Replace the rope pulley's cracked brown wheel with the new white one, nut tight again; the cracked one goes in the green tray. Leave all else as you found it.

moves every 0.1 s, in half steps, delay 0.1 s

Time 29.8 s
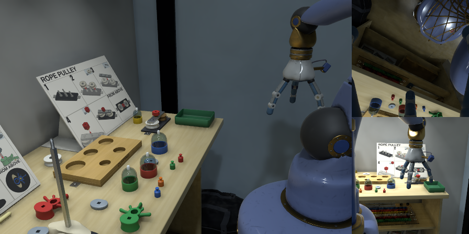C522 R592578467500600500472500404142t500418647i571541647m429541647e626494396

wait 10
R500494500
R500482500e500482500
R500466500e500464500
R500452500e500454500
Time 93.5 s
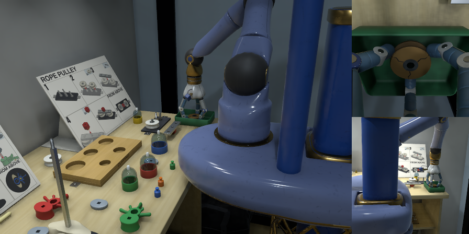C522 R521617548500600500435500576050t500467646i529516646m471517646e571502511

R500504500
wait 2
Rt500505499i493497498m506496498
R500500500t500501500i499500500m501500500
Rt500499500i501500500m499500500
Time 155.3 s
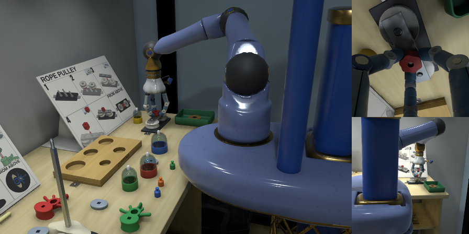C522 R480608544500600499519499402024t500480646i518510646m483510646e553518522

R500498500500610500500
R500498500500614500500
R500498500500614500500
R500498500502614501500
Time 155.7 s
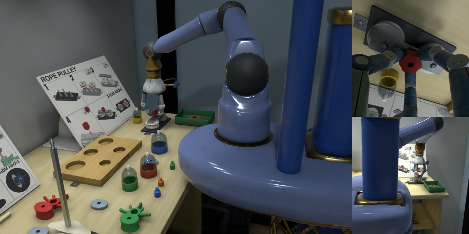C522 R480608544500600500442500419024t500480646i518510646m483510646e550512520

R500498500501614503500
R500498500499616502500
R498498499499616502500e478470484
R498496499500614500500
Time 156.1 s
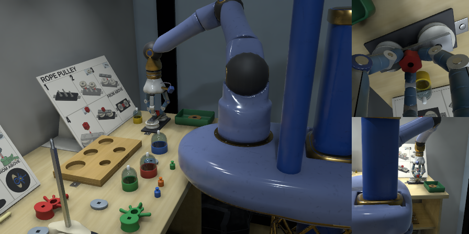C522 R480608544500600500401500488024t500480646i518510646m483510646e547506517

R498496499500616500500
R498498499499614502500
R498496499499616502500e490486492
R498496499499614502500e500498500
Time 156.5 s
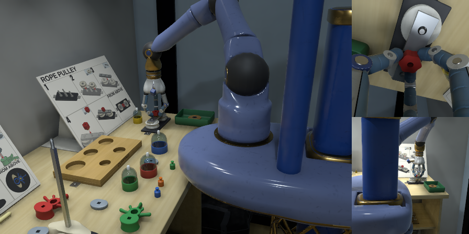C522 R481608544500600500424500565024t500480646i518509646m483509646e543502515

R498498499499616502500e505504504
R498498499502614501500e500500500
R498498499502598501500e500500500
R498496499500584500500e502502501
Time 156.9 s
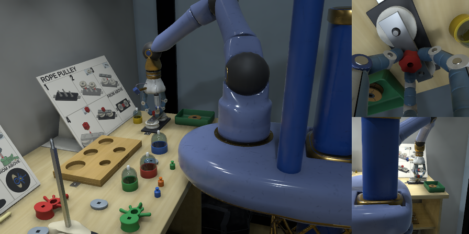C522 R481608544501600501493500600024t500480646i518510646m483509646e543502515

R498496499499574502500
R497498501501574503500e502500501
R497496501502574501500
R497496501500574500500e502502501
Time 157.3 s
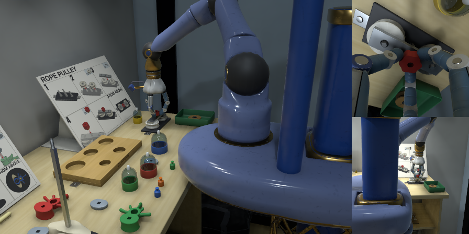C522 R481608544501600500552500586024t500480646i518509646m484510646e543502515

R497496501499572502500i476489486e504502501
R497496501501572503500e501498498
R497496501502574501500i475491486m521483485e502500501
R497496501502572501500
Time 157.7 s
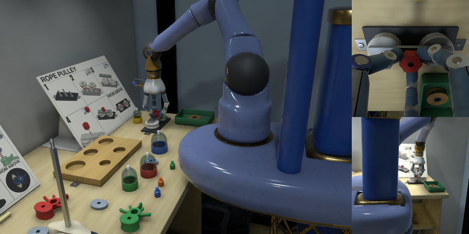C522 R481608544501600500584500554024t500480646i520507646m485513646e543503515

R497498503500556500500i473493486m519480486
R500496500500538500500i473496487m518477485
R500496500500528500500t500518491i473499487m517475485
R500496500502526501500m516473485
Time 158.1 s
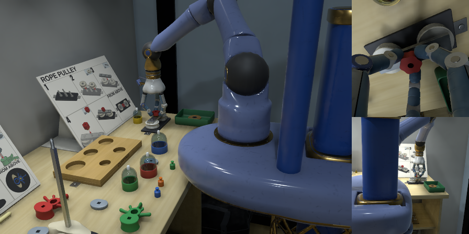C522 R480608544501600499597500526024t500481646i519504646m487516646e542502514

R500498500500496500500i472501487m516472485
Ri472502487m515471484
hold
R501500498i473502487m516470483
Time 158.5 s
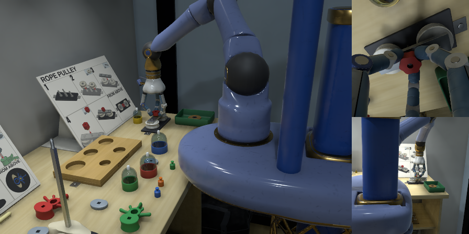C522 R480608544501600499596500528024t500481646i518505646m485516646e542502515

Ri473503487
Rt500515493i477501490m514475487
Rt500506497i492499497m507492496
Rt500499500i501500500m500501500
Ri501501500
R501496498i499501500
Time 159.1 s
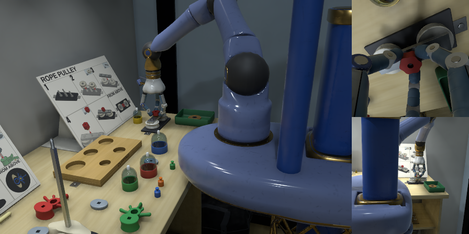C522 R480608544501600499596500528028t500479646i521505646m484518647e542502515

R501480498t500499500i499501500m499499500
R501460498t500497500i501503500m496500500
R503436499t500489500i507508500m489501500
R503420497t500485500i512512500m485503500
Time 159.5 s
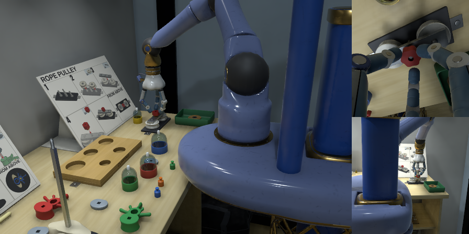C522 R480601544501600500596500527034t500475646i522508646m480517647e543498512

R504410495t500482500i515513500m483505500
R505408491t500482500i515512500m483507500
R506412487t500482500i516510500m484508500
R506418487t500482500i516510500m484508500
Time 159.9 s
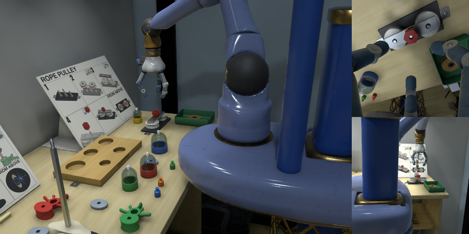C522 R482582542500600500596500527077t500453646i540523647m460524647e547489505

R506432489t500484500i515509500m485508500
R505450491t500490500
R504474495
hold
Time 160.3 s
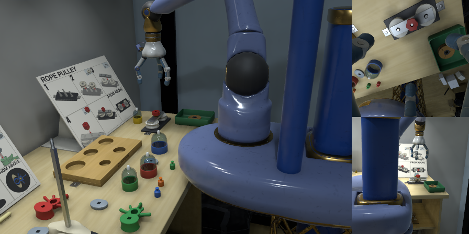C522 R483571540500600500596500527109t500437647i554531647m446531647e549484501

R499498502
hold
hold
hold
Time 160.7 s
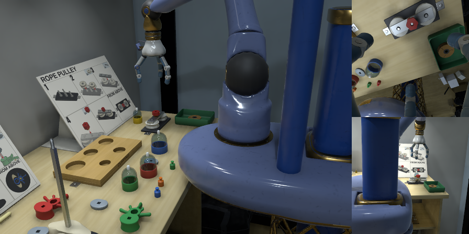C522 R483571541501600499596500527109t500437647i554531647m446532647e549484501

hold
hold
hold
hold
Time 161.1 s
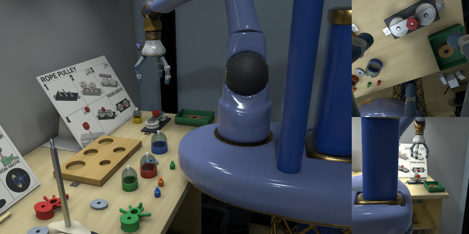C522 R483571541501600499596500527109t500437647i554531647m446532647e549484501

hold
hold
hold
hold
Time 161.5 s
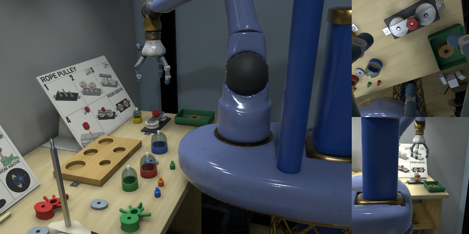C522 R483571541501600499596500527109t500437647i554531647m446532647e549484501

done
